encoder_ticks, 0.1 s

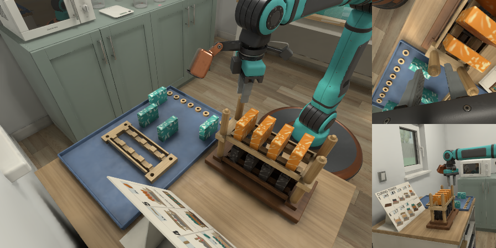R joints 12 2 89 0 89 29, 667 -129 1043, 0 0 -100, 66 76 0, 35. Camera 1153 128 1436, -50 -51 -70, -71 71 -1
2185,2073,3056,2049,3061,2377,35

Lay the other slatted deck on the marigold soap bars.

2196,2101,2985,2044,3104,2412,75
